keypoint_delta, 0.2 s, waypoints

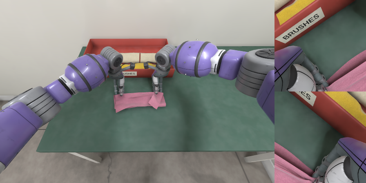R 101 525 382, 3 85 -53, -5 53 85, 0, tips 14 41 124, 22 50 126, 3 48 126, -12 47 121. L -85 525 370, 3 85 -53, 5 -53 -85, 0, tips 15 -41 124, 22 -50 126, 5 -49 126, -13 -47 122. Base. Head 0 54. Camera 548, 0 81 59, 100 0 0

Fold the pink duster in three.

R501500500500500500500500500t505532483i497480490m502490494r500501500 L499500500500500500500500500t505466481i496522489m500511493r500498500 B500500500 E499500
